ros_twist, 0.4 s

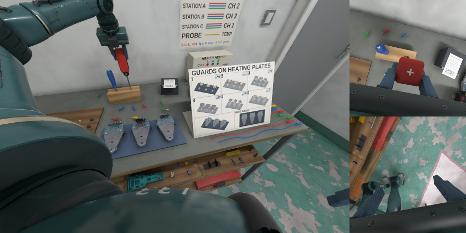R 346 -319 110, 0 0 -100, 0 -100 0, 110. L 511 574 271, 29 26 -92, 69 -72 1, 42. Base. Head 29 43. Camera 102 41 447, 64 36 -68, 49 -87 0

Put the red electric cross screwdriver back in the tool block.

right_twist: {linear: {x: 0.000, y: 0.000, z: 0.000}, angular: {x: 0.00, y: 0.00, z: 0.00}}
right_gripper: {position: 0.110}
left_twist: {linear: {x: 0.054, y: 0.060, z: 0.001}, angular: {x: 0.00, y: 0.00, z: 0.00}}
left_gripper: {position: 0.030}
cmd_vel: {linear: {x: 0.000, y: 0.000}, angular: {z: 0.000}}
head: {pan: 0.00, tilt: 0.00}
